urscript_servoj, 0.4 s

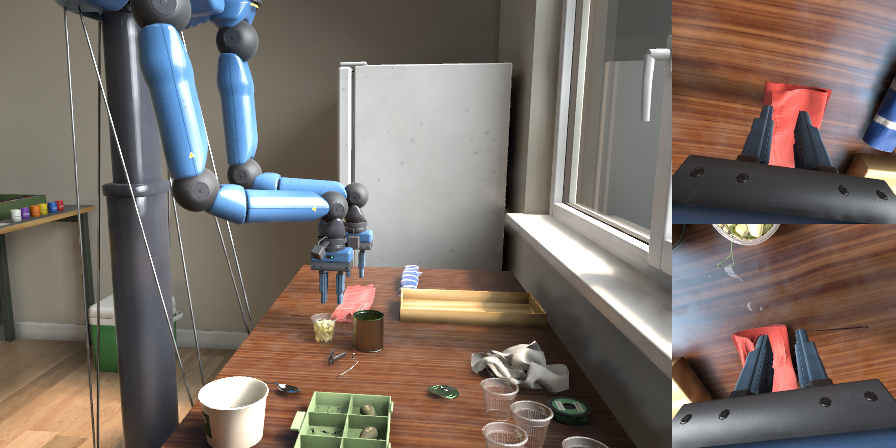R joints -34 2 84 0 -86 -56, 383 -9 809, 0 0 -100, -100 0 0, 28. L joints 6 -4 91 0 -86 -96, 403 250 806, 0 0 -100, 100 0 0, 26. Torso joints 787. Base. Camera 619 -1282 1215, -17 97 -17, 98 17 0
servoj([-0.5972, 0.0414, 1.4643, 0.0017, -1.5068, -0.9717]) # right
rq_move(180) # right
servoj([0.1043, -0.0761, 1.5815, -0.0047, -1.5037, -1.6759]) # left
rq_move(183) # left
set_torso([0.787])
set_base([0.000, 0.000, 0.0000])

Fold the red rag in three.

servoj([-0.5836, 0.0056, 1.5611, -0.0231, -1.5391, -0.9849]) # right
servoj([0.1049, -0.0761, 1.5820, -0.0027, -1.4983, -1.5423]) # left
